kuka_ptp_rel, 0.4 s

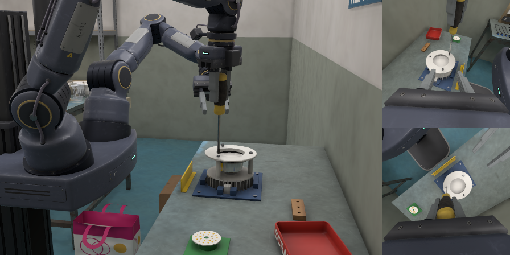R joints -14 32 27 89 -28 78 -100, 431 -24 247, -3 2 -100, 52 85 0, 29. L joints 74 45 79 122 -17 35 -69, 404 130 184, 22 -79 -57, -96 -27 0, 52. Torso joints 505. Base. Camera 543 -1013 415, -17 95 -24, 98 18 0

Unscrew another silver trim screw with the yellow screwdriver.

R: PTP_REL {A1 -7.06, A2 -2.28, A3 -10.30, A4 1.34, A5 4.48, A6 -3.92, A7 47.60}
R: GRIP(0.1)
